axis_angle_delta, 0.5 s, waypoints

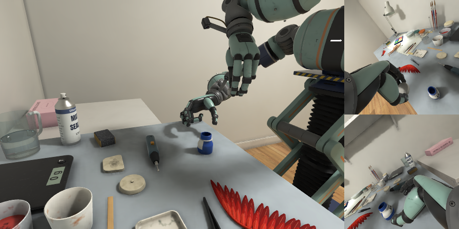R 580 -46 57, 33 85 -40, 94 -35 1, 66, tips 15 6 125, 24 87 125, 6 87 126, -10 40 66. L 550 61 180, -1 0 -100, -35 -94 0, 27, tips 14 -24 124, 24 -65 125, 6 -67 125, -10 -42 56. Camera 867 455 283, -33 -88 -34, -94 35 1

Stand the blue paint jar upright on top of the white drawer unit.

right position: 1.3 3.4 -1.0; rotation: -0.15 -0.28 -0.95 0.2; thumb: 0.0 0.1 0.0; index: 0.0 0.0 0.0; middle: 0.0 0.0 -0.1; ring: 0.0 0.0 0.0
left position: 0.0 0.0 -0.1; rotation: 0.69 0.68 -0.26 0.2; gripper: 1.3; thumb: 0.4 -2.8 -0.9; index: -0.3 1.5 -0.5; middle: 0.0 1.4 -0.5; ring: 0.0 0.1 0.0
